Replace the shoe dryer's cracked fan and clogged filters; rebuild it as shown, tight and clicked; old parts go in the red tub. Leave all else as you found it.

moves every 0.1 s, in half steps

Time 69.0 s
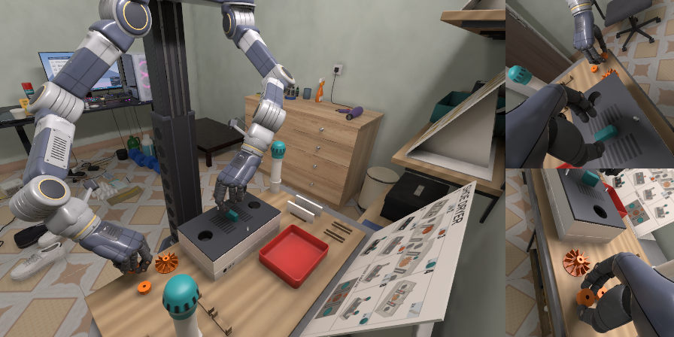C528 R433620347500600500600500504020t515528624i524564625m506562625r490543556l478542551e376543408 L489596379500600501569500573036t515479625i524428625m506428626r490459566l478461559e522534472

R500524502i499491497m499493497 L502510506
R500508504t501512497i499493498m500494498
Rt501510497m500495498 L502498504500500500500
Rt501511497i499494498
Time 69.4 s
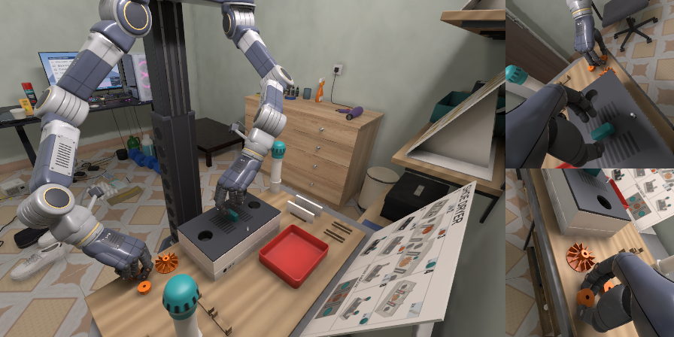C528 R433624347501600500600499502020t515528624i524564625m506562625r490543556l478542551e378544408 L489597380500600500569500572036t515479625i524428625m506428626r490459566l478461559e522534472

L500498502
hold
hold
R502496502
hold
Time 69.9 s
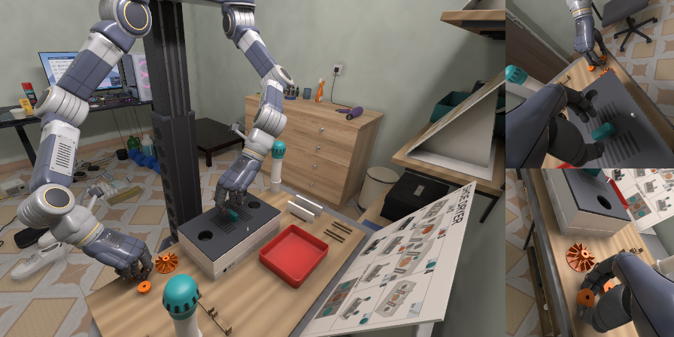C528 R433624347501600500600499502020t515528624i524564625m506562625r490543556l478542551e378544408 L489597380500600500569500572036t515479625i524428625m506428626r490459566l478461559e522534472

hold
Rt501510498i499495499m500496499 L500516502t500497500i500501500m500502500
Rt500505499i500498499m500498499 L500532502t500494500i500504500m500506500
R500496502t500499500i500501500m500501500 L498534504t500494500i500504500
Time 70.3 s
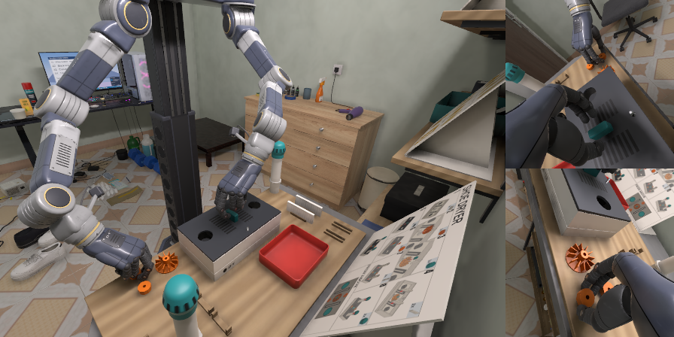C528 R433624347501600500600499502021t515528624i524564625m506563625r490543556l478542551e378544408 L489601380500600501569500572031t515476625i524430625m506430626r490459566l478461559e520535471

R500494502t500498500i500502500m500502500e496492494 L498526504498500500500t500495500i500504500m500506500
R500486504t500497500i500503500m500503500 L500514504t500495500i500504500m500506500
R500472504500498500500t500496500i500504500m500504500 Lt500495500i500504500m500506500
R502452504500486500500t500491500i500509500m500511500r500499502l500499501 Lt500495500i500504500m500506500
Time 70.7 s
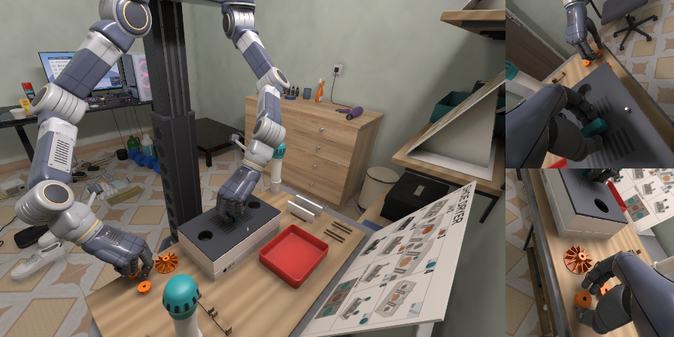C528 R433621347501600500600499503028t515525624i524568625m506566625r490543556l478542551e376543408 L489605380500600500569500572018t515469625i524435625m506438626r490459566l478461559e518536471

R502436504500472500500i500508500m500510500r500499504l501498505 Lt500495500i500505500m500506500
R506422502500462500500t500495500i500506500l500499504 Lt500495500i500505500m500501499
R514418505500456500500r500498506l500499503e498456452 Lt500500499i500505500
R531428510500452500500l501498503 Lt500500499i500505500
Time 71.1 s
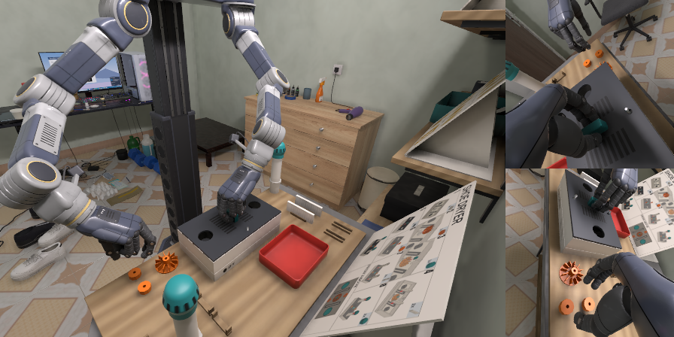C528 R435605348500600500596500529044t515517624i524576625m506576625r490541561l478540555e374536401 L489605380500600500569500572012t515467625i524440626m506440626r490459566l478461559e519536471

R545446516500452500500r500499505 Lt500494498i500501499m500504499
R549478516500460500500r500500502l501499502 Lt501485496i499504498m500507498r500500498l501500498
R541502513500468500500r500500502 Lt502479494i498507497m500509497r500500497
R523508510500482500500l500501501 Lt502479493i498508497m499509496l501500497
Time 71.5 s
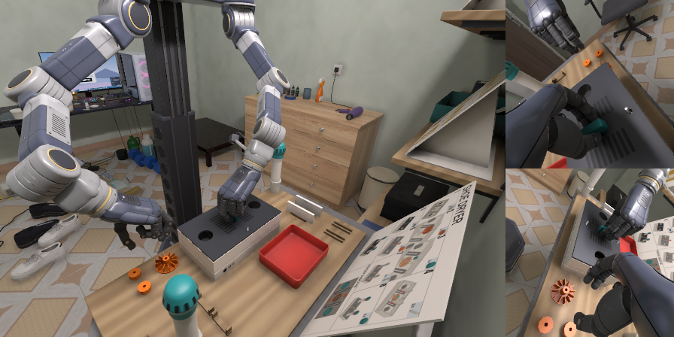C528 R444599350500600500582500557044t515517624i524576625m506576625r490540565l479538558e381532392 L489605380500600500569500572009t515465624i524441625m507441626r490459564l479461558e519536471

R506502504500494500500 Lm499510495r500500497
Rl500501501 Lt502481493i499509497r500500497l500500498
Lr500500497l500500498
Rl500500501 Lr500500497l500500498
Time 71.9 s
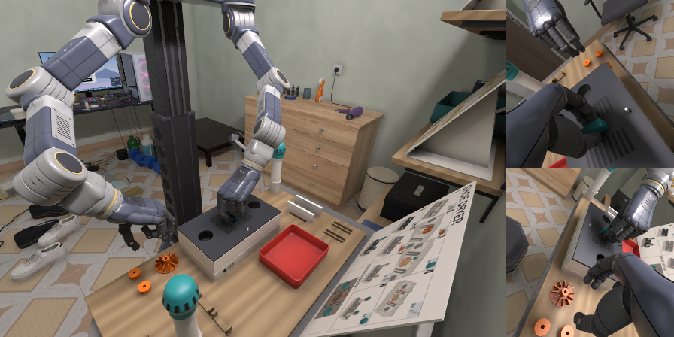C528 R445600350500600500581500559044t515517624i524576625m506576625r490540566l479539559e382532392 L489605380500600500569500572009t515465624i524441625m506441625r490460561l479460555e519536471

hold
Ll501502500
hold
hold
Ll501500500
Lr499499499
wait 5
Rt500505500i500495500m500495500 L500492502
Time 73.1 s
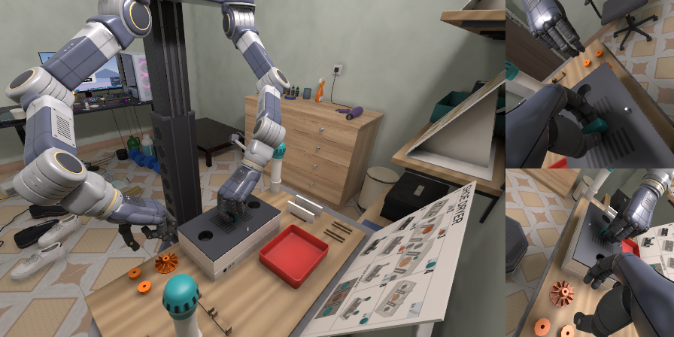C528 R445600350500600500581500559044t515517624i524576625m506576625r490540566l479539560e382532392 L489605380500600500569500572009t515465624i524441625m506441625r490459559l480462554e519536471

L500486502
Rt500505500i500495500m500495500 L500478502
Rt500504500i500496500m500496500 L502470504
Rt500501500i500499500m500499500 L509448507e526484504
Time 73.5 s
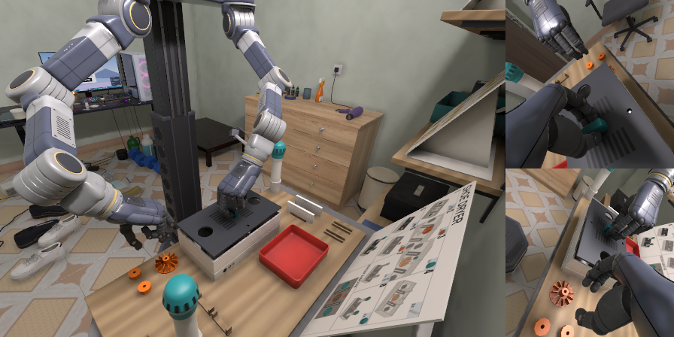C528 R445600350500600500581500559031t515523624i524569625m506569625r490540566l479539560e382532392 L489600380500600500569500572009t515465624i524441625m506441625r490459559l480462554e520535472

Rt500504499i500498500m500497499r500500499l500500499 L525432512e537480509
R502498504t500502500m500499500r499500500l501500500 L560448523e540486521
Rt500505499i500497499m500497499r500500499 L592476533e540496531
Rt500500501i500499500m501500500r500501500l500500501 L603490540e537502537
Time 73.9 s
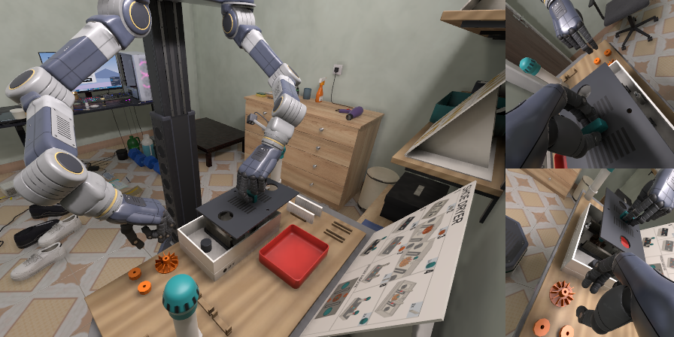C528 R445600350500600500581500559026t515527624i524567625m506567625r490540566l479539559e382532392 L504591384500600500569500572009t515465624i524441625m506441625r490459559l480462554e529533477

Ri500501500 L603494548e535502539
L598496556e535502545
R500498504 L591496563
R515498513500498500500r500499500 L587496573
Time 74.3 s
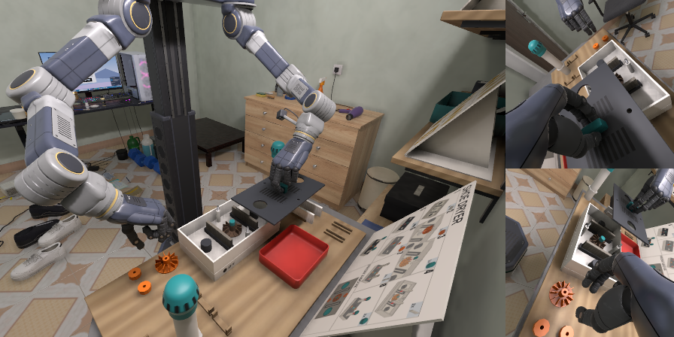C528 R446600351500600500581500559028t515525625i524569625m507568625r490541566l479539560e382532392 L525590396500600499569500572009t515465624i524441625m506441625r490459559l480462554e537534488

R532498523500496500500 L584496577
R544500530500494500500e519500489 L580498581e524506558
R550500532500492500500 L578496582e522502558
R550500530500492500500 L578496584e518502556
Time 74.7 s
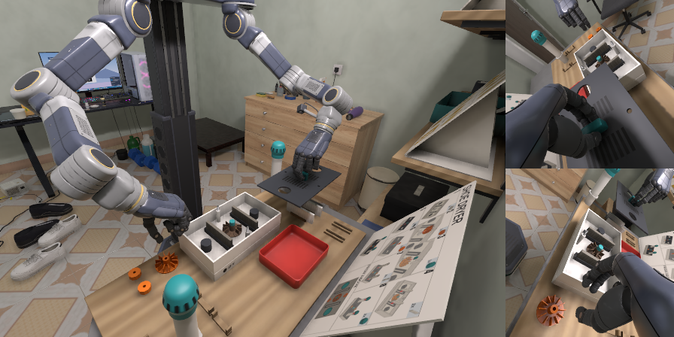C528 R456600356500600500578500563028t515525625i524569625m507568625r490540566l479539560e385532390 L543590414500600499569500572009t515465624i524441625m506441625r490459559l480462554e542537503

R550500532500492500500 L576498584e514502551
R548500532500494500500 L576498584e514498545
R548500532500494500500 L576496582e513492541
R550500532500492500500 L578496582e513488535
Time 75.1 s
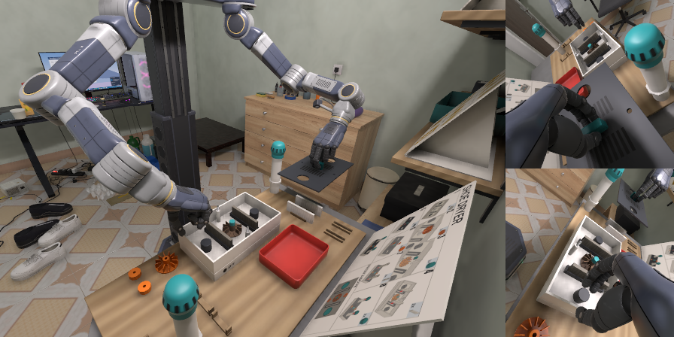C528 R466601363500600500574500567028t515525625i524569625m507568625r490540566l479539560e390533389 L560590432500600499569500572009t515465624i524441625m506441625r490459559l480462554e544537515

R550500530498492498500 L578498582e514486531
R548500530498494498500 L578498582e514484527
R546500530500494500500 L576496582e516480521
R540500527500494500500 L572496580e517478515
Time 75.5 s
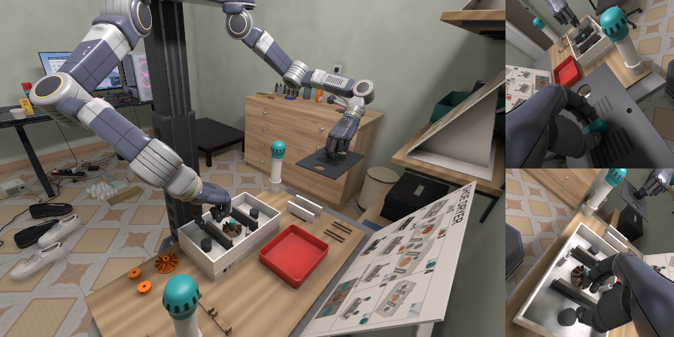C528 R476601368500600500571500571028t515525625i524569625m507568625r490540566l479539560e397534387 L575590447500600499569500572009t515465624i524441625m506441625r490459559l480462554e547534522

R532498523500494500500 L563496571e519476510
R519498514 L537498543
L511498515
hold
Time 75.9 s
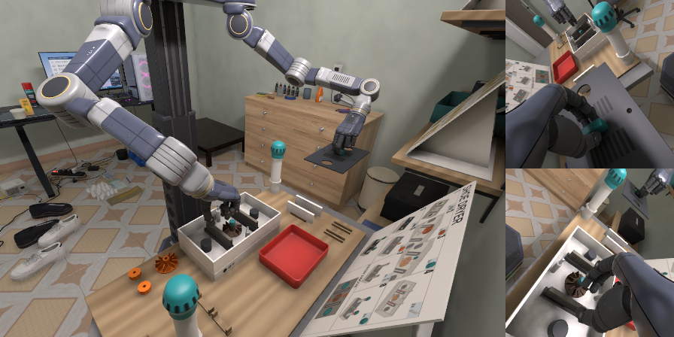C528 R481601371500600500569500573028t515525625i524569625m507568625r490540566l479539560e400534386 L585590457500600499569501572009t515465624i524441625m506441625r490459559l480462554e549531524

hold
hold
hold
R496500502 L496498500
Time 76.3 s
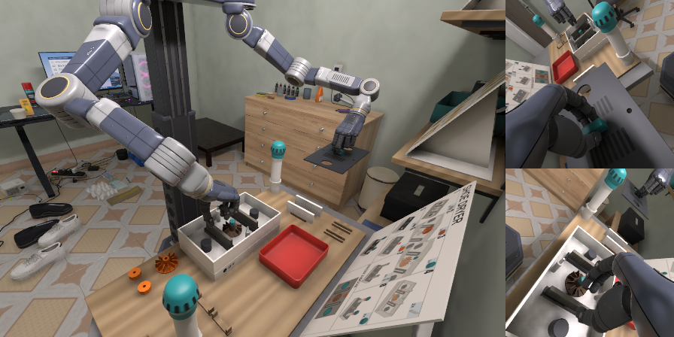C528 R481601371500600500569500572028t515525625i524569625m507568625r490540566l479539560e400534386 L584590457500600500569500572009t515465624i524441625m506441625r490459559l480462554e549531524

hold
hold
hold
R498524504t500507499i500496500m500496500
R500546504
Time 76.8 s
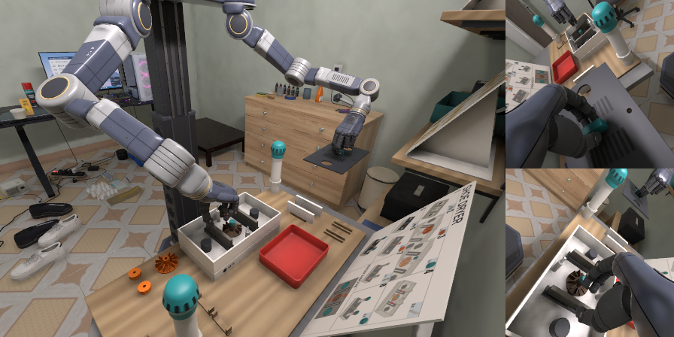C528 R480603371500600500569500572026t515527625i524568625m507567625r490540566l478539560e400535387 L584590457500600500569500572009t515465624i524441625m506441625r490459559l480462554e549531524

R502548504i500496500m499495500
R500538502t500503500i500496500m500495500
R498522504t500502500i500496500m500496500
R498506502t500503500i500496500m500495500
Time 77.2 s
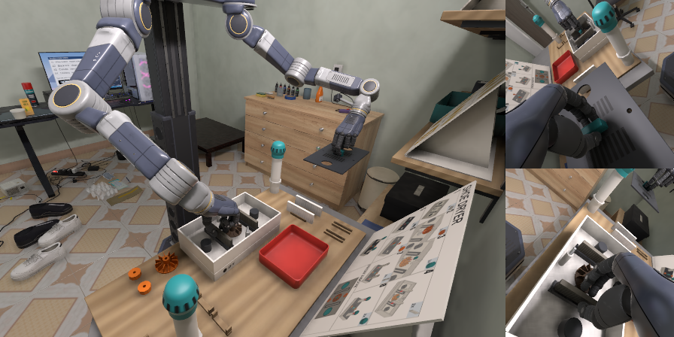C528 R481612371500600500569500573014t515533624i524562625m507560625r490540566l479539560e403538389 L584590456500600500569500572009t515465624i524441625m506441625r490459559l480462554e549531524

Rt500503500i500496500m500495500
Rt500503500i500496500m500495500
Rt500503500i500496500m500495500
Rt500499500i500496500m499500500
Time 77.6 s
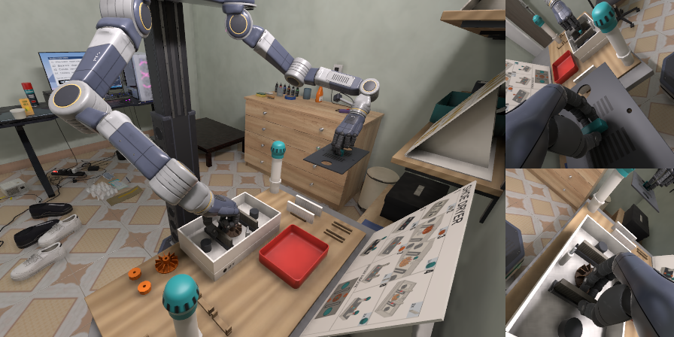C528 R481612371500600500569500572007t515535624i524557625m507556626r490540566l479539560e404538389 L584590457500600500569500572009t515465624i524441625m506441625r490459559l480462554e549531524

Ri500495500m500501500
Ri500495500
Rt500505499i499499499m500497499l500500499
Rt501512496i499498498m499494497r500501498l500500498
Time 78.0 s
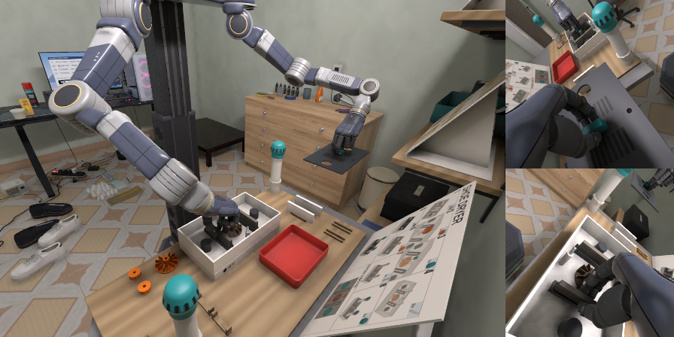C528 R481612371500600500569500572007t515533624i524554626m506556625r490540566l478539560e404538389 L584590457500600500569500572009t515465624i524441625m506441625r490459559l480462554e549531524

R498498502t502518494i498495497m499492496r500500497l501500497
R498492502t502517494i498492497r500500497
R498480502m500492496r500500497l501501497
R500452500500502498500r500500497e487482489
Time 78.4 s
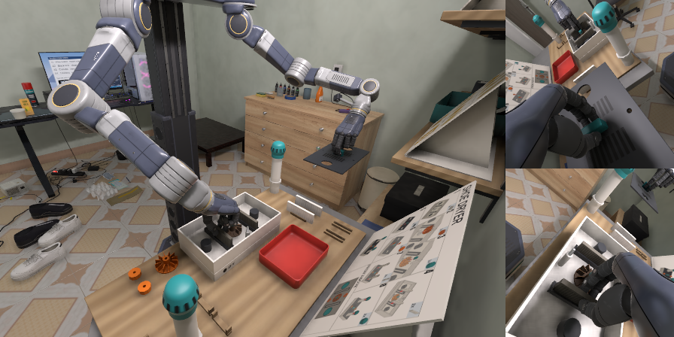C528 R481610371500600500569500573004t515537624i523555625m506555625r490540562l479539556e403537388 L584590456500600500569500572009t515465624i524441625m506441625r490459559l480462554e549531524

R506426498498508498500r500500497l501501498e479474484
R526422496496524496500t501515495r500500497l500500498e479482490
R549434492493542491500e484494499
R563458487493554487500r500501497l500500498e491508507
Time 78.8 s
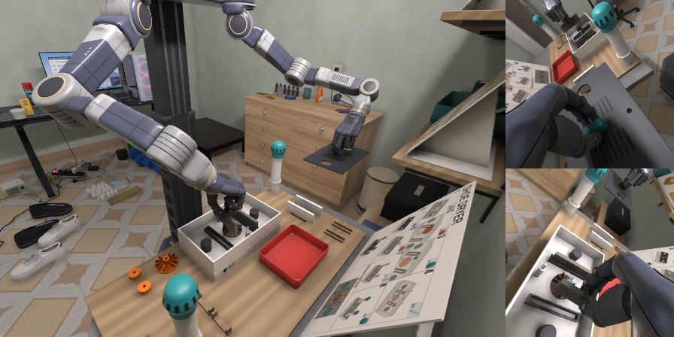C528 R487595370503600496581499559004t515536624i523555625m507555625r490540559l479540554e398534387 L584590457500600500569500572009t515465624i524441625m506441625r490459559l480462554e549531524

R569482485493558483500e501518514
R571496488493560481500e509524517
R571498488493560481500r499501499l500501499
R571500488496560480500
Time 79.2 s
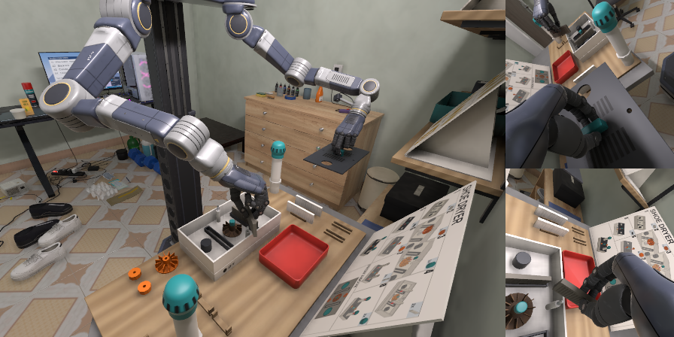C528 R503592366512599489598490519003t515537624i523555625m507555625r490541557l479540552e399538390 L584590457500600500569500572009t515465624i524441625m506441625r490459559l480462554e549531524

R571500488496558478500
R573498488498558476500r500502499l500501499
R573498488500558474500
R571500486500558474500
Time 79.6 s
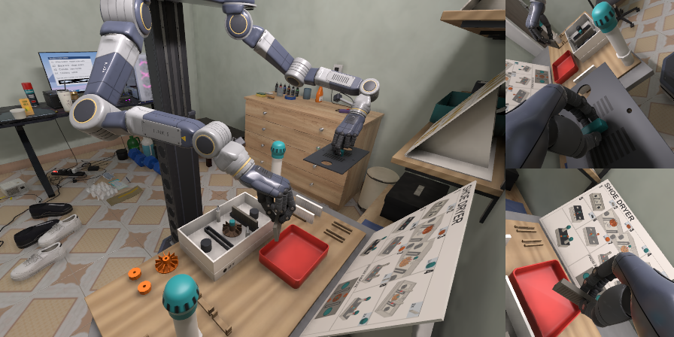C528 R520592363523596481593473476003t515537624i523555625m507555625r490543556l478542551e408548398 L584590457500600500569500572009t515465624i524441625m506441625r490459559l480462554e549531524

R567508485500558476500
R561530489502552478500
R551554492502544478500
R532566497501530484500
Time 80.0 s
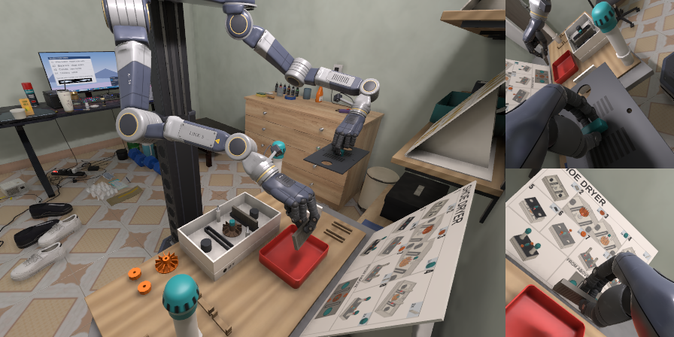C528 R533595359529592474575461446003t515537624i523555625m507555625r490543556l478542551e425556413 L584590457500600500569500572009t515465624i524441625m506441625r490459559l480462554e549531524

R512574501 L496496500
R498554502
R496524504
R496504502
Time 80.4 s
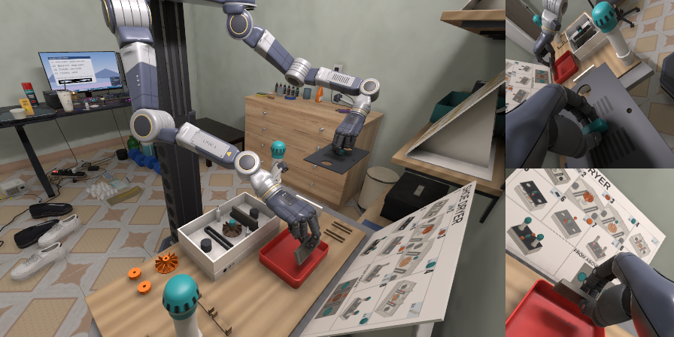C528 R537608359531591472567458439003t515537624i523555625m507555625r490543556l478542551e430557417 L584590457500600500569500572009t515465624i524441625m506441625r490459559l480462554e549531524

R496500500500502500500
hold
hold
R496520500
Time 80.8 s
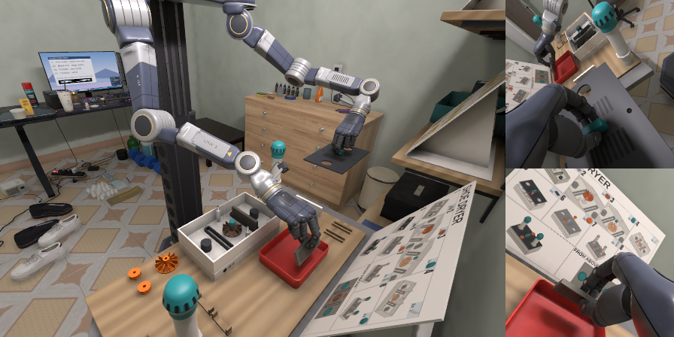C528 R537608359531591471567458439003t515537624i523555625m507555625r490543556l478542551e430557417 L584590457500600500569500572009t515465624i524441625m506441625r490459559l480462554e549531524

R496540500500502500500
R498542500
R498532500500502498500
R498522502
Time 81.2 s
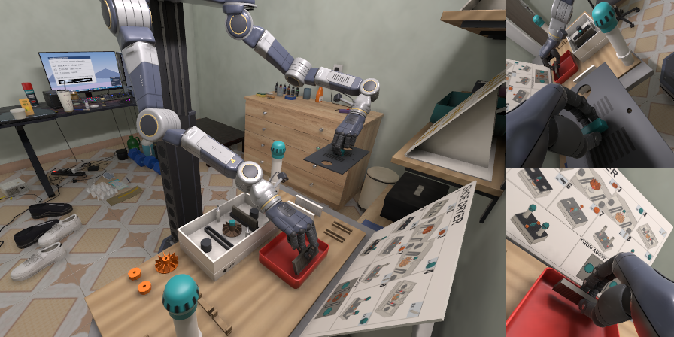C528 R537616358531591471566458438003t515537624i523555625m507555625r490543556l478542551e434557419 L584590457500600500569500572009t515465624i524441625m506441625r490459559l480462554e549531524

R496514502
R496506500
hold
hold
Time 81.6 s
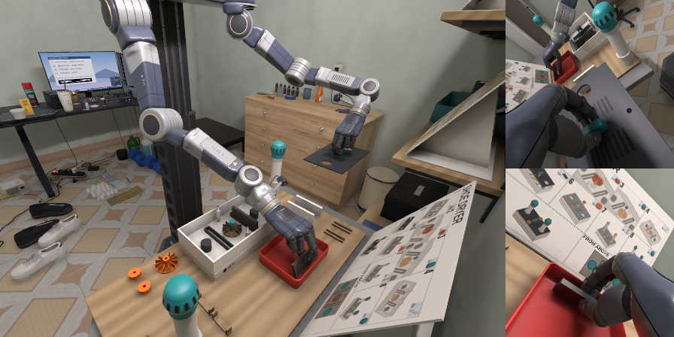C528 R537619359531591471566458438003t515537624i523555625m507554625r490543556l478542551e435557419 L584590457500600500569500572009t515465624i524441625m506441625r490459559l480462554e549531524

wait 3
R496498500
hold
hold
R494498502t501511497i499494498m499494498
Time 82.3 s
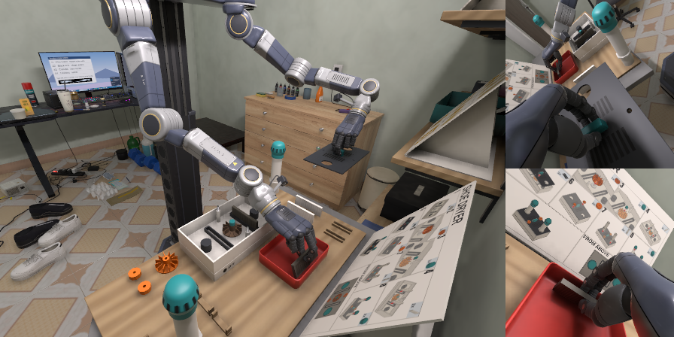C528 R537619359531591471566458438004t515537624i523555625m507555625r490543556l478542551e435557419 L584590457500600500569500572009t515465624i524441625m506441625r490459559l480462554e549531524

Rt500504499i500498499m500498499
R492496503t500499500i500501500m500501500
R490496505t500498500i500502500m500502500
R489494507t500497500i500503500m500503500
